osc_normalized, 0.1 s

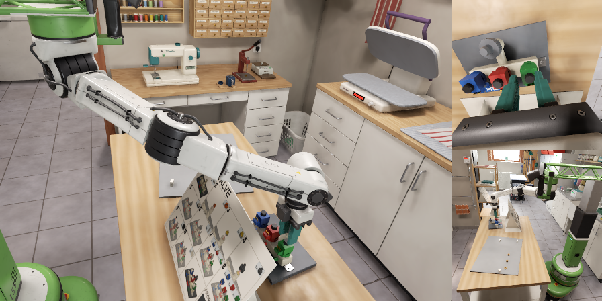R 855 -342 115, 0 0 -100, 16 -99 0, 30. Base. Camera 466 -865 769, 28 80 -53, 95 -29 7

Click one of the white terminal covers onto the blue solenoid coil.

[-0.028, 0.123, 0.033, -0.002, -0.003, -0.050, 0.24, 0.000, 0.000, 0.000]
